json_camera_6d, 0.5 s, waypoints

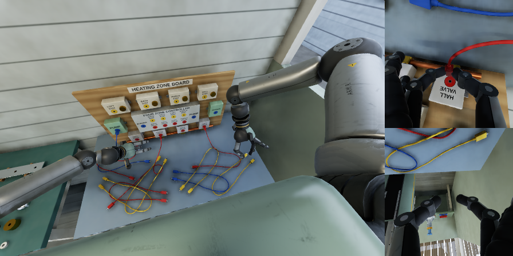R 268 128 636, 27 90 34, 93 -34 15, 25, tips 0 -22 145, 23 102 129, 0 20 146, -23 100 131. L -343 120 785, 9 0 100, -98 20 9, 6, tips 0 13 144, 23 -78 145, 0 -11 146, -23 -77 145. Base. Camera 774, 0 -60 -80
{"right": {"position": [0.268, 0.128, 0.636], "rotation": [-0.251, -0.276, 0.928, 0.929, -0.337, 0.151], "gripper": 0.025, "thumb": [0.000, -0.022, 0.145], "index": [0.023, 0.102, 0.129], "middle": [0.000, 0.020, 0.146], "ring": [-0.023, 0.100, 0.131]}, "left": {"position": [-0.343, 0.120, 0.785], "rotation": [0.200, 0.980, -0.014, -0.976, 0.201, 0.086], "gripper": 0.006, "thumb": [0.000, 0.013, 0.144], "index": [0.023, -0.078, 0.145], "middle": [0.000, -0.011, 0.146], "ring": [-0.023, -0.077, 0.145]}, "base": [0.000, 0.000, 0.000]}

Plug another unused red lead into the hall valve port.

{"right": {"position": [0.269, 0.128, 0.636], "rotation": [-0.250, -0.275, 0.928, 0.929, -0.337, 0.151], "gripper": 0.025, "thumb": [0.000, -0.023, 0.144], "index": [0.023, 0.102, 0.129], "middle": [0.000, 0.021, 0.146], "ring": [-0.023, 0.104, 0.128]}, "left": {"position": [-0.349, 0.098, 0.793], "rotation": [0.207, 0.978, -0.005, -0.975, 0.207, 0.083], "gripper": 0.000, "thumb": [0.000, -0.023, 0.119], "index": [0.023, -0.078, 0.145], "middle": [0.000, 0.041, 0.100], "ring": [-0.023, -0.078, 0.145]}, "base": [0.000, 0.000, 0.000]}
